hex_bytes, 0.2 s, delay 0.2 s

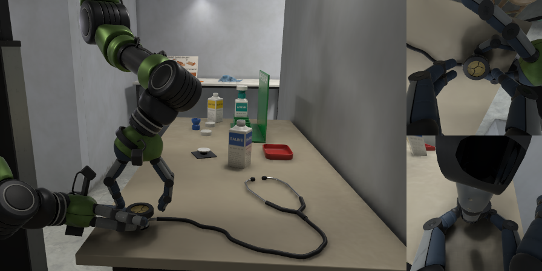R -122 324 594, 94 25 24, 31 -29 -91, 60, tips 0 -21 146, 12 103 128, -12 10 142. L -118 289 594, 1 100 -1, -100 1 -6, 63, tips 0 41 145, 12 -40 147, -12 -40 146. Base. Camera 344, 0 25 97, 100 -1 0

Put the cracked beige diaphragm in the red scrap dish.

800800800800800800A4080080080080080080080080080080C80180080C7F2D397E3800800800800800800800800800800800800
